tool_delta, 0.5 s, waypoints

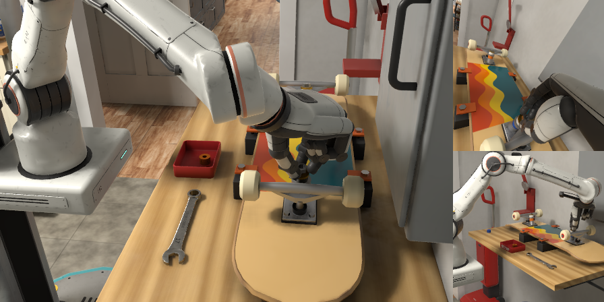R 108 431 695, 8 96 25, 79 -21 57, 9, tips 20 51 176, 34 80 177, 9 82 178, -14 57 88, -30 57 79. Base. Camera 573, -2 50 87, 100 4 0

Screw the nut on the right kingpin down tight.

R502501501500494586491t503525491i498490496m499486493r500501494l500502495 B500500500
